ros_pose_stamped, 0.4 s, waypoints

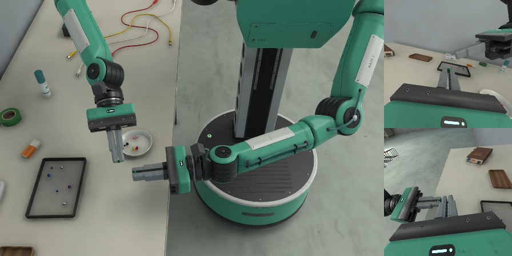R 553 -454 137, 85 21 -48, 25 -97 3, 4. L 570 -411 94, 16 -99 1, -99 -16 0, 6. Camera 1078 -270 830, -67 -1 -75, -2 100 0
right_pose: {position: {x: 0.5530, y: -0.4538, z: 0.1373}, orientation: {x: -0.852, y: -0.117, z: -0.508, w: 0.052}}
right_gripper: {position: 0.0036}
left_pose: {position: {x: 0.5703, y: -0.4110, z: 0.0941}, orientation: {x: 0.537, y: -0.457, z: 0.540, w: 0.459}}
left_gripper: {position: 0.0055}

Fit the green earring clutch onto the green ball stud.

right_pose: {position: {x: 0.5569, y: -0.4201, z: 0.1390}, orientation: {x: -0.852, y: -0.116, z: -0.508, w: 0.052}}
right_gripper: {position: 0.0000}
left_pose: {position: {x: 0.5713, y: -0.4113, z: 0.0940}, orientation: {x: 0.537, y: -0.457, z: 0.540, w: 0.460}}
left_gripper: {position: 0.0000}
